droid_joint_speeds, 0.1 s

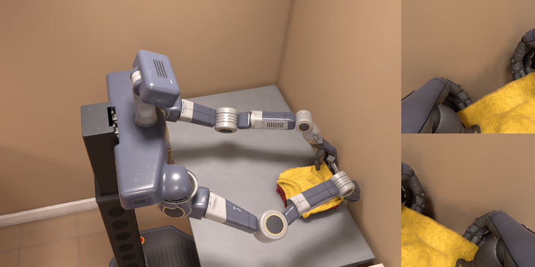R joints 20 76 -71 37 78 -55 14, 723 -146 891, -12 32 -94, 99 8 -10, 31, tips 15 24 125, 21 70 125, 4 70 125, -12 70 122, -28 72 110. L joints -7 70 -30 30 34 -60 24, 722 -17 891, -11 -32 -94, -99 6 10, 30, tips 15 -24 124, 21 -69 125, 4 -69 125, -13 -70 122, -28 -72 109. Torso joints 546. Base. Camera -5 -898 2180, 16 67 -73, 97 -23 0

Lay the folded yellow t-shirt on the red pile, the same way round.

[0.03, 0.09, 0.03, 0.09, -0.04, -0.08, 0.06, 0.68, 0.000, 0.000, 0.000, 0.000, 0.000, 0.000, 0.000, 0.000, 0.000, 0.000, 0.000, 0.000, 0.000, 0.000, 0.000, 0.03, 0.06, 0.05, 0.08, 0.02, -0.09, 0.00, 0.69, 0.000, 0.000, 0.000, 0.000, 0.000, 0.000, 0.000, 0.000, 0.000, 0.000, 0.000, 0.000, 0.000, 0.000, 0.000, 0.000, 0.000, 0.000, 0.00]
